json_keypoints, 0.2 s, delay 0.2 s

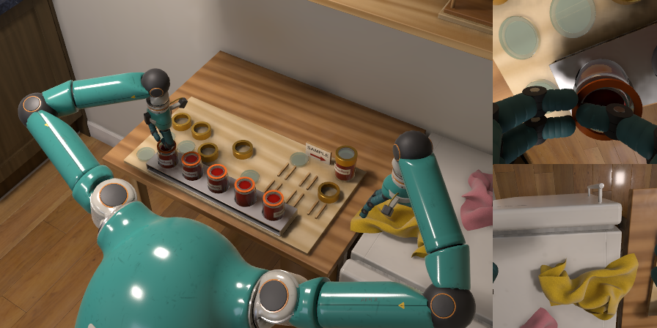R 375 -344 236, 0 1 -100, 0 100 1, 126, tips 0 -75 146, 12 74 147, -12 74 147. L 403 358 101, 6 12 -99, -42 -90 -14, 0, tips 0 10 129, 12 -6 131, -12 -6 130. Base. Camera -513 -597 1383, 55 40 -73, 56 -83 -4
{"right": {"points": [374.9, -344.8, 355.9, 375.1, -417.3, 235.5, 375.4, -271.2, 236.2], "thumb": [0.0, -74.9, 145.6], "index": [11.5, 73.7, 146.7], "middle": [-11.5, 73.7, 146.7]}, "left": {"points": [395.7, 343.4, 219.9, 399.0, 349.1, 99.7, 407.5, 367.0, 102.5], "thumb": [0.0, 9.7, 129.2], "index": [11.5, -6.2, 131.0], "middle": [-11.5, -6.5, 130.3]}, "base": [0.0, 0.0, 0.000]}

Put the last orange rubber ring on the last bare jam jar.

{"right": {"points": [374.9, -344.8, 355.9, 375.0, -417.2, 235.5, 375.4, -271.1, 236.2], "index": [11.5, 73.6, 146.8], "middle": [-11.5, 73.6, 146.8]}, "left": {"points": [396.9, 345.6, 217.5, 400.2, 351.2, 97.3, 408.7, 369.1, 100.0], "thumb": [0.0, 8.4, 128.4], "index": [11.5, -4.5, 130.4], "middle": [-11.5, -5.8, 129.7]}, "base": [-0.2, -0.1, 0.000]}
